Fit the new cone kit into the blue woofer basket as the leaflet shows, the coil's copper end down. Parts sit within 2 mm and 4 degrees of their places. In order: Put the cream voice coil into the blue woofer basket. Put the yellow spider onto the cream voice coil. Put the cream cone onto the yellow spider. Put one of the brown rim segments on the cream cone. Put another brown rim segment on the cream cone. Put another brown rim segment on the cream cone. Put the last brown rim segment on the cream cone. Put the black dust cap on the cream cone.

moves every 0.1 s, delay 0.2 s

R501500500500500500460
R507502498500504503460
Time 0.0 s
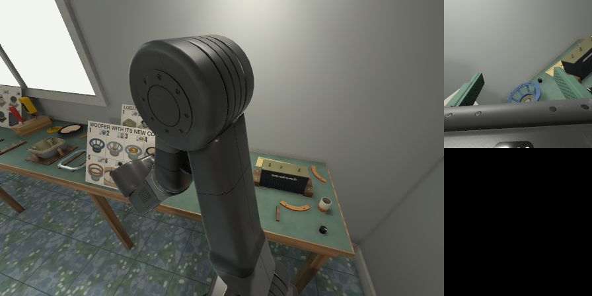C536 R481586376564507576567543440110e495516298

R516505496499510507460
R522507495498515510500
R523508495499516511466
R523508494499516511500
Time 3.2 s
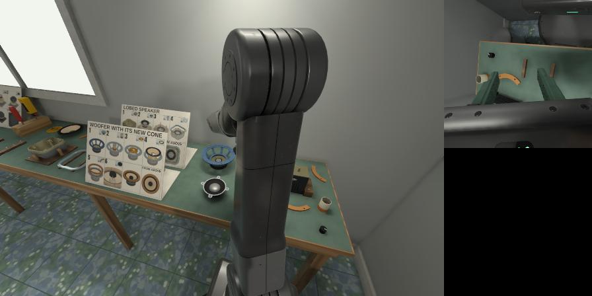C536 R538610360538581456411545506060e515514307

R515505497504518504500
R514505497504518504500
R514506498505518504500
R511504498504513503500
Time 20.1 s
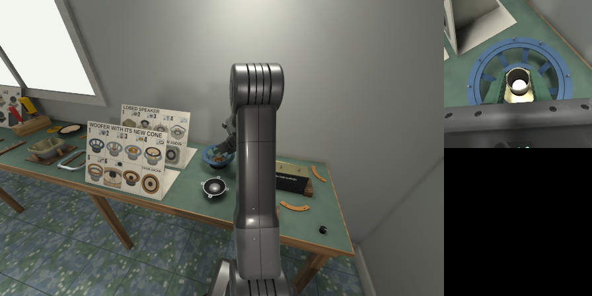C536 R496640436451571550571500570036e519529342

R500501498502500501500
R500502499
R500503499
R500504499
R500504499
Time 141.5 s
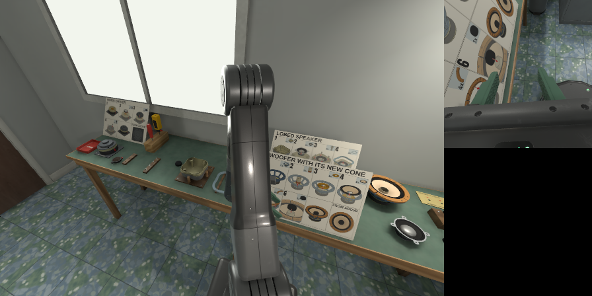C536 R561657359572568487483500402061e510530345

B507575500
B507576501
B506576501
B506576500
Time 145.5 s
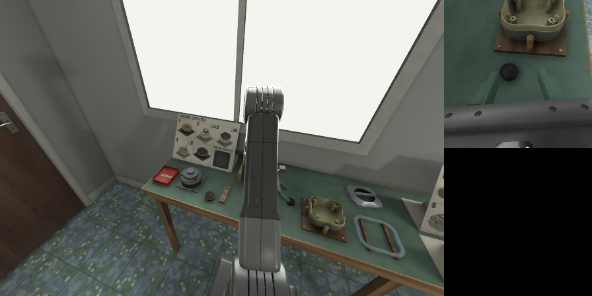C536 R582672389572568487482500402061e530549364

hold
hold
hold
R500499499500501500500
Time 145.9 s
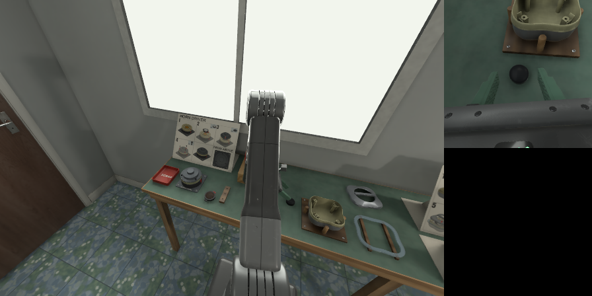C536 R584673392572568487483500402061e531550365

R501501499
R507508498
R513514497
R515518497
R513520497
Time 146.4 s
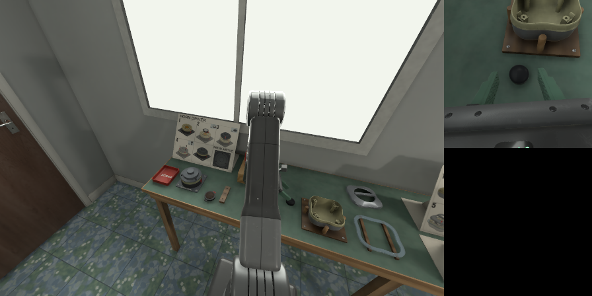C536 R586675392572568486482500402061e534553366

R509518498
R505515498
R503510498
R502506499
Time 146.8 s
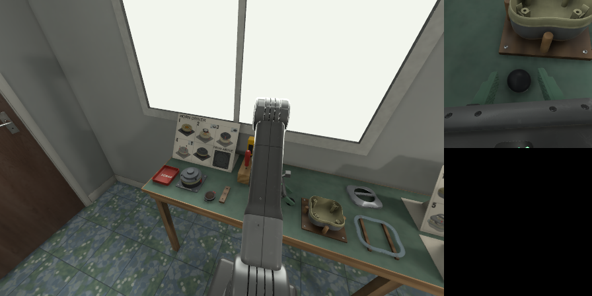C536 R590683391572568486482500402061e538558369

R501502499
hold
hold
R500499500500500500475
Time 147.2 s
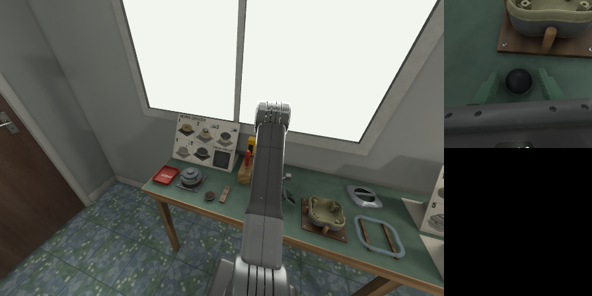C536 R591686391572568486482500402061e539560371

hold
hold
hold
hold
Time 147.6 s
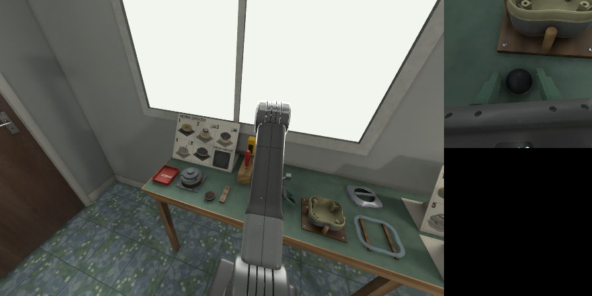C536 R592686391572568486482500402044e539560371

hold
hold
R500500499500500500490
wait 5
R495485500500497500500
R489471502500494500500
R479461504501489500500
R471459506500486500500
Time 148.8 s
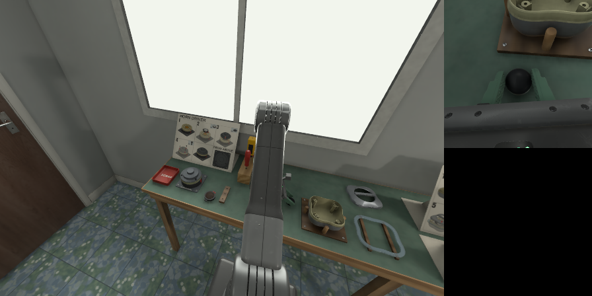C536 R591684391572568487483499401041e538559369

R466459507500485500500
R464460508500485500500
R464460508500484500500
R464460508500484500500
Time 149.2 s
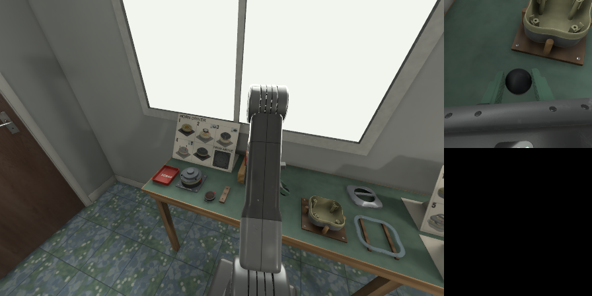C536 R578665394573568504505500400041e527540355

R463461508500484500500
R463462508500485500500
R463461508500485500500
R463461508500484500500
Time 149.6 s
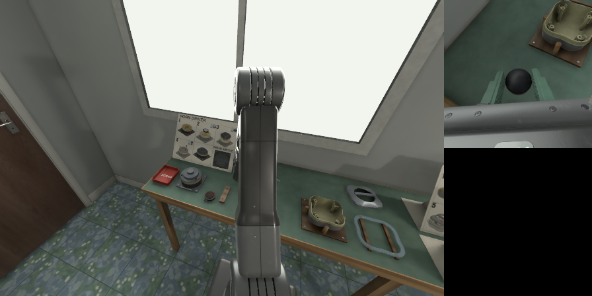C536 R564650398571568519526500403041e520531344

R462461507500484501500
R462461508500484501500
R462461508500484500500
R462462508500484500500
